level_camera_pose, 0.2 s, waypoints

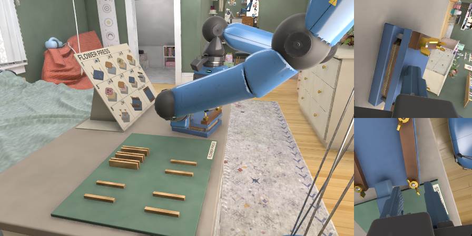R 93 252 781, -7 100 0, 90 7 -43, 34. L 34 301 802, 26 46 85, 13 -89 44, 0. Base. Camera 362, -1 36 93, 100 2 0
R523563445493600500590507457034 L508575450526546585513411544000 B500500500

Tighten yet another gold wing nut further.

R535549451472596501587525457060 L509575450525547585514412545000 B500501500
